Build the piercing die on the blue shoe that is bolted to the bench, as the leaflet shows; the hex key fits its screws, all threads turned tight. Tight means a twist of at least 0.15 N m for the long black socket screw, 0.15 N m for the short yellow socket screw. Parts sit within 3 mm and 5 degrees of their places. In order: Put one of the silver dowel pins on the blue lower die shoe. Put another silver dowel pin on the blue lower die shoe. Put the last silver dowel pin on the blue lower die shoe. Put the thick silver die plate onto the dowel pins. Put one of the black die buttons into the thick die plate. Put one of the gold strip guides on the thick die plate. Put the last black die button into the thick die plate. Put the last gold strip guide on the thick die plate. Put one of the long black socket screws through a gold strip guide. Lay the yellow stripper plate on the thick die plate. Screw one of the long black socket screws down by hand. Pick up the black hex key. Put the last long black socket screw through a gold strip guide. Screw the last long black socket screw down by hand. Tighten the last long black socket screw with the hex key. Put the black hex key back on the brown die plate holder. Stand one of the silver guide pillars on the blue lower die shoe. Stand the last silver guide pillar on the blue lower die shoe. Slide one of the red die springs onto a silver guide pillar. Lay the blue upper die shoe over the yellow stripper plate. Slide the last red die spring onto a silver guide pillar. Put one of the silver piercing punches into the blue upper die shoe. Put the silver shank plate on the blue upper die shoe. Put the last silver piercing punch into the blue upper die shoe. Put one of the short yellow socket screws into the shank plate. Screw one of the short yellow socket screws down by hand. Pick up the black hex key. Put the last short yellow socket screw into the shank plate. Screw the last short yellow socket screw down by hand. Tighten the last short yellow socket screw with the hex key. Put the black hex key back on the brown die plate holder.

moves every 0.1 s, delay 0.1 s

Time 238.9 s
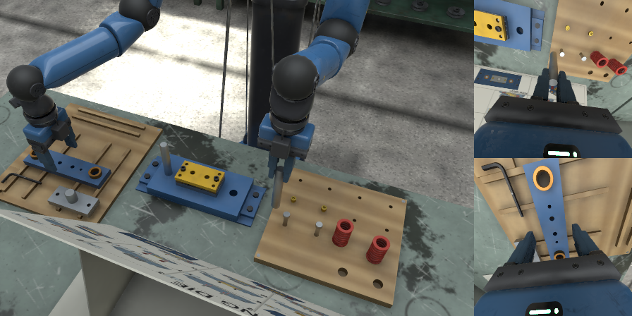C550 R397702420500600501535499594073e446638483 L526673385497599490594500466019e562640457

L462515529
L465513527
L472511522
L479508516
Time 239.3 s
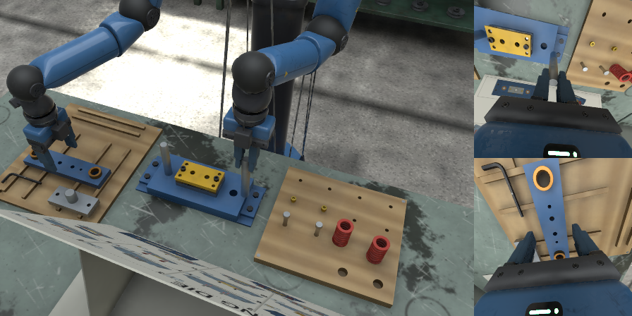C550 R397702420500600501535499594073e446638483 L509680397497599490594500466019e557642464

L487504510
L493502505
L497500502
L499499501
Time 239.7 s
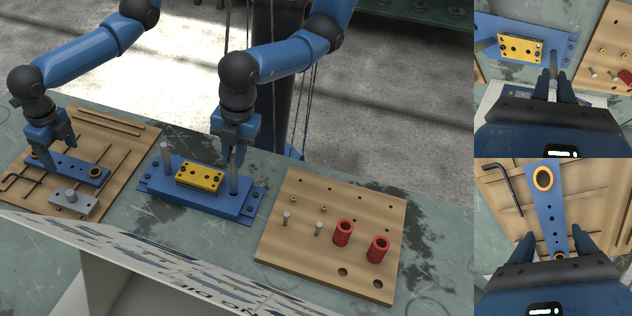C550 R397702420500600501535499594073e446638483 L504683400497599490594500466019e555642466

hold
L500498501
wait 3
L501500501
L501502502
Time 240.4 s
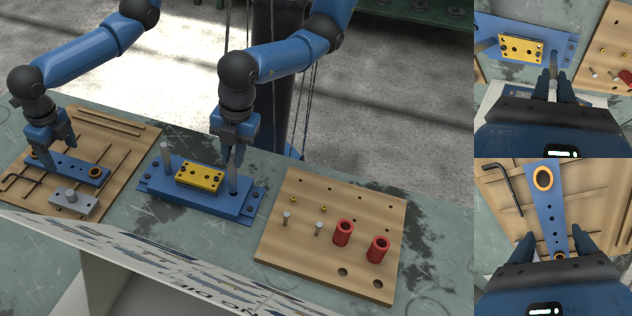C550 R397702420500600501535499594073e446638483 L504683401497599490594500466019e555642466

L501504502
L501504501
L501504500
L500503500
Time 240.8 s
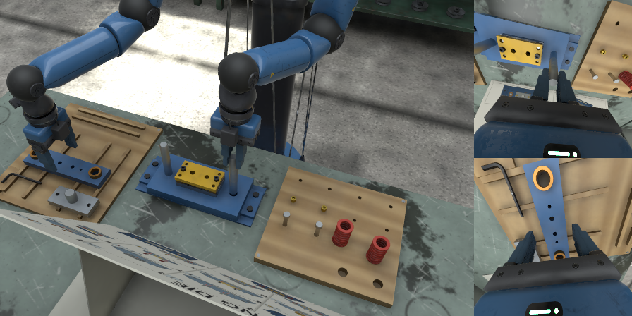C550 R397702420500600501535499594073e446638483 L504684401497599490594500466019e556643467

L500503501
L500504501
L500505501
L500504501
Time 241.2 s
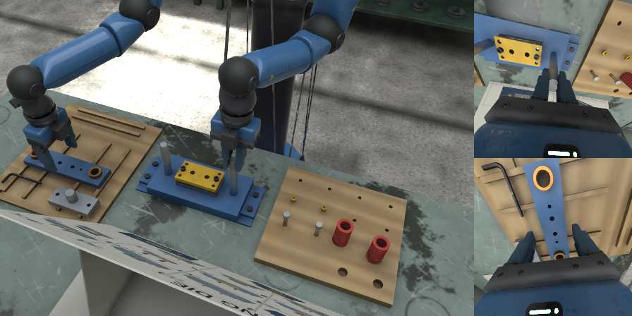C550 R397702420500600501535499594073e446638483 L504687401497599490594500466019e556643467

L500503501
L500503500
L500504500
L500504500
